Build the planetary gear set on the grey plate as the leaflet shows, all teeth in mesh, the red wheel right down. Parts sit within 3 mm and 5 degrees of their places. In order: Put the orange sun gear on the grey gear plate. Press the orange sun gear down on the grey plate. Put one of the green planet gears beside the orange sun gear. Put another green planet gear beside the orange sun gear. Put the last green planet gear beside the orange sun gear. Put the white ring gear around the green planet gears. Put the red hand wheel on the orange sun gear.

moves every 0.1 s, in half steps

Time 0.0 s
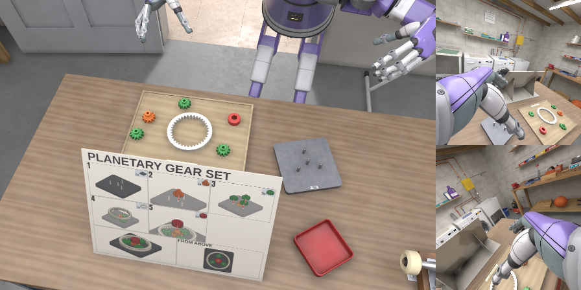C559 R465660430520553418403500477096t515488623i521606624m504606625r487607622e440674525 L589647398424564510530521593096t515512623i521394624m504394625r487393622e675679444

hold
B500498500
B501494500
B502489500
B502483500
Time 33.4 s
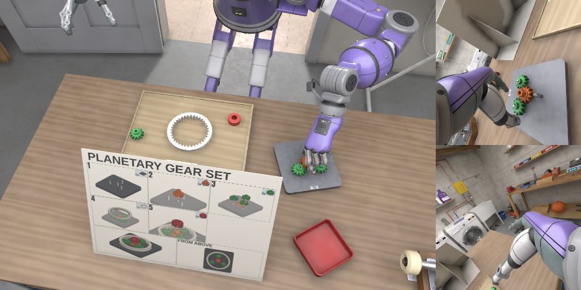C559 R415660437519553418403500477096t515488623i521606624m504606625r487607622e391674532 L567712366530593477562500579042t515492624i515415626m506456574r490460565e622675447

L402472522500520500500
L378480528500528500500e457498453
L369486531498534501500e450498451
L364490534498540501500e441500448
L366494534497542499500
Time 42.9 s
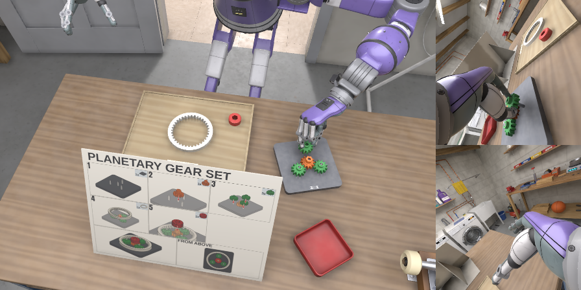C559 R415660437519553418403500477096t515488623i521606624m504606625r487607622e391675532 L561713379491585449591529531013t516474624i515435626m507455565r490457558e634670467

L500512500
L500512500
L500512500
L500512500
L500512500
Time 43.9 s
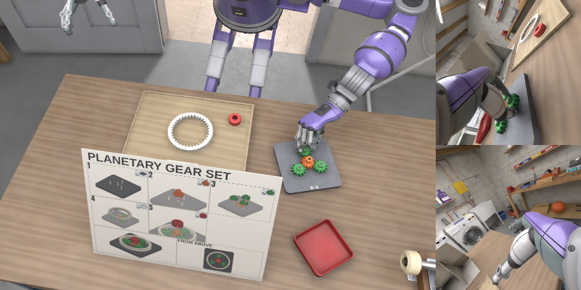C559 R415660437519553418403500477096t515488623i521606624m504606625r487607622e391675532 L561719379491585449591529531013t516473624i515435626m507455565r490457558e634671467

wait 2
L500500500t500498499i500503499
L500498500t501500500i500501500
Lt500501500i500499500
Lt500502500i500498500
Lt500502500i500497500
Lt500503500i500497500
Lt500508500i500491500m500501503r500501503
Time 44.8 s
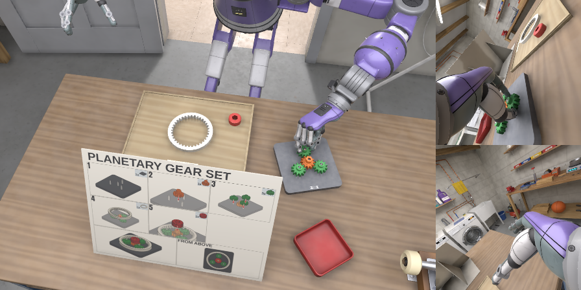C559 R415660437519553418403500477096t515488623i521606624m504606625r487607622e391675532 L561719379491585449591529531018t516476624i515432626m507455565r490457558e634671467

Lm500501505r500501505
Lt500507501m500501507r500501505
L500500500t500506501m500500506r500501505
L500488500t500506501
L500472500
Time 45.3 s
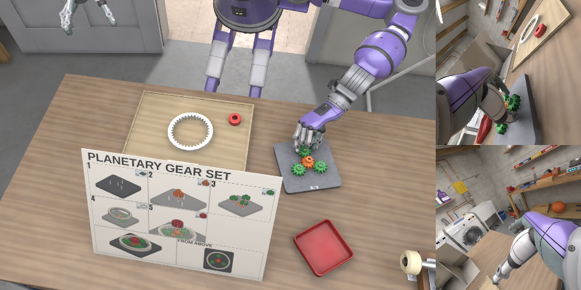C559 R415660437519553418403500477096t515488623i521606624m504606625r487607622e391675532 L561718379491585449591529531029t515484624i515424626m507456573r490459565e634671467

L494458500502498499500t500501500
L482454504t500497500m500500501
L449458511508498499500t500496500r500501501
L415468517513498500500
L387482521518496498500e459522421
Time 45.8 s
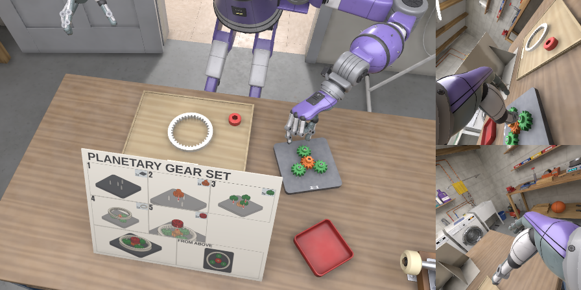C559 R415660437519553418403500477096t515488623i521606624m504606625r487607622e391675532 L552708382492588454590526534028t515483625i515424626m507456574r490460566e631672461

L375490522522496497500e441520404
L365496524526494496500e422520391
L365502526528494497500
L367506525528494497500
L369510524528494497500
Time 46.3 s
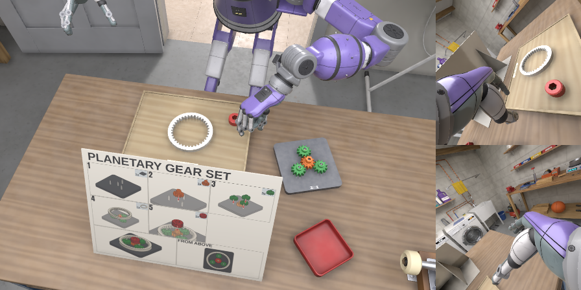C559 R415660437519553418403500477096t515488623i521606624m504606625r487607622e391674532 L519708388496597475589515543028t515483625i515424626m507456574r490460566e611677436

L365516526528494497500e377508421
L367518525527494498500e376502436
L373522525522496497500
L384524524518496498500
L411522519513496500500
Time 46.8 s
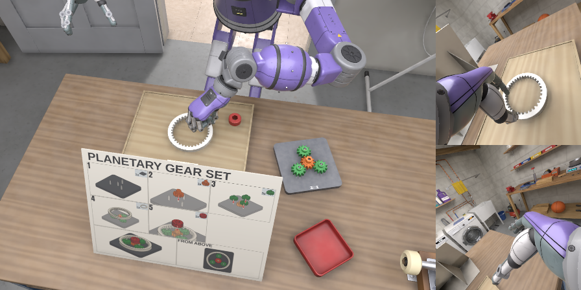C559 R415660437519553418403500477096t515488623i521606624m504606625r487607622e391675532 L485713395500600497587501549028t515483625i515424626m507456574r490460566e580679420

L441516513506498500500
L468510506
L488504502
hold
hold
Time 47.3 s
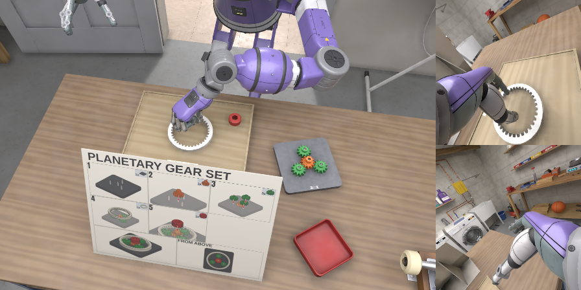C559 R415660437519553418403500477096t515488623i521606624m504606625r487607622e391675531 L477715397500600500587500550028t515483625i515424626m507456574r490460566e572681418

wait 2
Lt500504501i500494500m499500503
Lt500519500i501477497m498492519r499499511
Lt500537494i503461490m497462538r498482537
Lt498544485i502456482m501431534r496439547
Lt500535483i502473486m502426517r498421529
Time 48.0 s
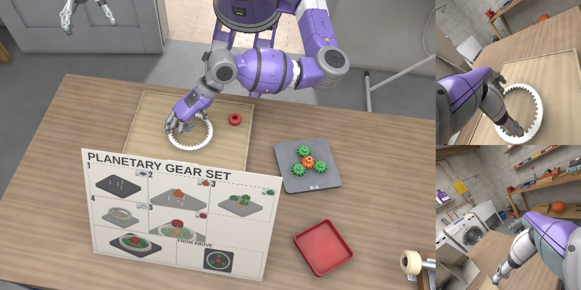C559 R415660437519553418403500477096t515488623i521606624m504606625r487607622e391675531 L477715397500600500587500550096t514517621i519385616m506425613r488443604e572681418

Lt499519487i502486491m499451499r499427501
Lt502507494m498476493
Lt501503497m498489495r501485492
Lt501501498r500496497
L502512499
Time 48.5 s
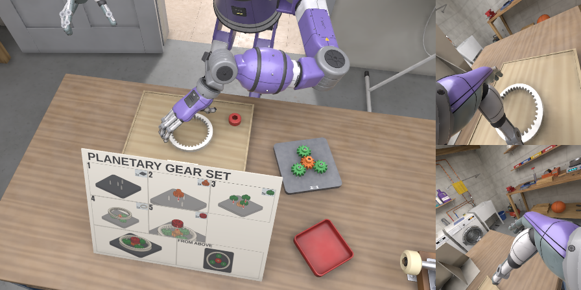C559 R415660437519553418403500477096t515488623i521606624m504606625r487607622e391675531 L477715397500600500587500550096t515536607i521371607m504371609r487370605e572681418

L502524499
L502532499502500499500
L502534499
L502530499
L502522499e507506502
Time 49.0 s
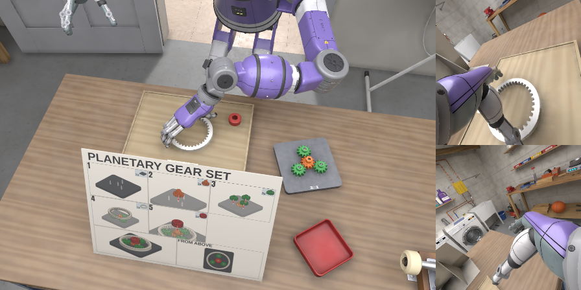C559 R415660437519553418403500477096t515488623i521606624m504606625r487607622e391675531 L478722397500600500587499550096t515536606i521371607m504370608r487370605e573685419

L500514500
L500508500
L499506503
hold
L500500500
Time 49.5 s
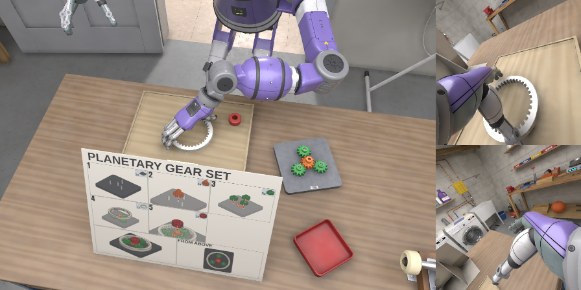C559 R415660437519553418403500477096t515488623i521606624m504606625r487607622e391675532 L478725397500600500587500550096t515536606i521371607m504370608r487370605e573685419

hold
Lt500498501i500501501m500502501r500501501
L500500500t500493506i500507506m500507506r500507506
Lt500488510i500512510m500512510r500511510
Lt500490508i500512509m500512509r500511509
Lt500493506i500513509m500512509r500512509
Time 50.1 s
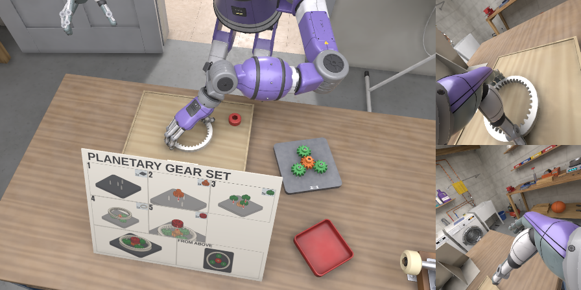C559 R415660437519553418403500477096t515488623i521606624m504606625r487607622e391675532 L478724397500600500587500550096t515528614i521380616m504381618r487381614e573685419

Lt500502499i500502501m500502501r500506504
Lt500499500i500504501m500500499
Lt500492503i500505501m500500498
Lt500488505i500507502m500502499
Lm500504501
Lt499489505i499513506m500510504r501505502
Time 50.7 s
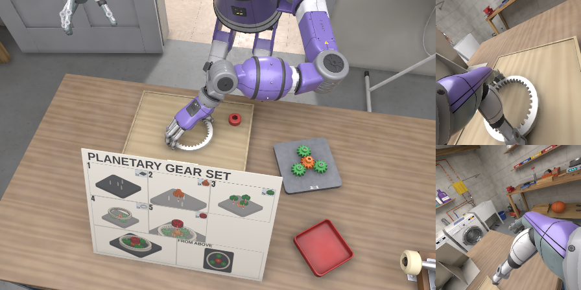C559 R415660437519553418403500477096t515488623i521606624m504606625r487607622e391675532 L478725397501600501587499550096t516525615i521380615m504381617r487384617e573685419

Lt499490504
Lt498491504
hold
L500490500
L500472500
L508454497
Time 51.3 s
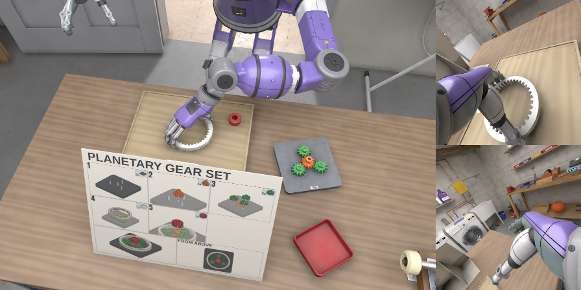C559 R415660437519553418403500477096t515488623i521606624m504606625r487607622e391675532 L478721397500600501587499550096t516525616i521381617m504382619r487386618e573684419

L519448494500498500500
L551452483500492500500t496491503i499511505m501508502r501505502
L585460472500486500500e574476513
L614470462500482500500e594480524
L623478459500478500500e599484533
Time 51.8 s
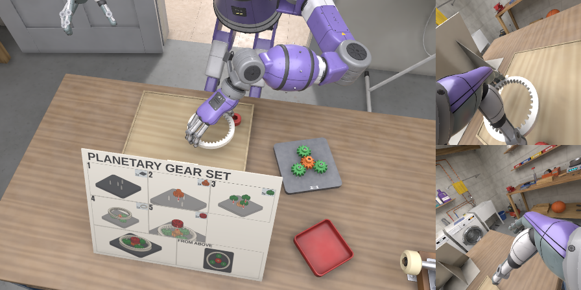C559 R415660437519553418403500477096t515488623i521606624m504606625r487607622e391675531 L497711391500600500581500559096t516524616i521381617m504381619r487386618e586678421

L631486457500474500500
L629492457502474499500
L629496457502472499500
L629502457500472500500t495492503m501509503r501507502
L629504457500474500500e571492555
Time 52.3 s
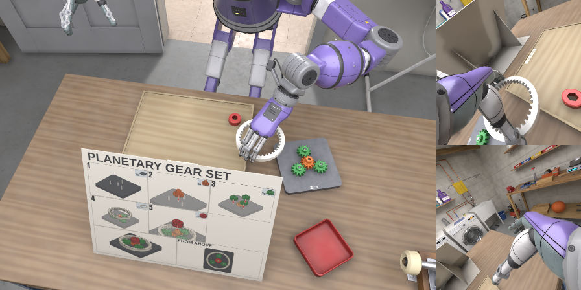C559 R415660437519553418403500477096t515488623i521606624m504606625r487607622e391675531 L531710380499600500565500576096t515525616i521381617m504381619r487386618e609677433

L629508457499476498500e562488553
L625512457499478498500e552490550
L616518462499480498500e542492543
L587518471502486499500t497493502r501506502e526496529
L563516479500492500500
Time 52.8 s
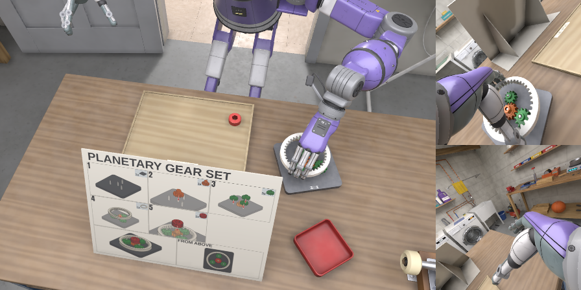C559 R415660437519553418403500477096t515488623i521606624m504606625r487607622e391675531 L559713371500600501551500586096t515525616i521381617m504382619r487386618e621675445

L530508490
L511504496499498498500
L500500500
hold
hold
L500502500501500502500
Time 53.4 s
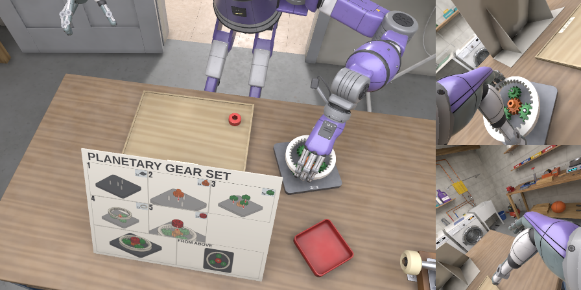C559 R415660437519553418403500477096t515488623i521606624m504606625r487607622e391675532 L561714370500600500550500586096t516525616i521381617m504381619r487386618e622675447

L500508500
L500512500501500504500t496494502m501510502r501507503
L498512501501500504500
L499512498
L500512500r501509503
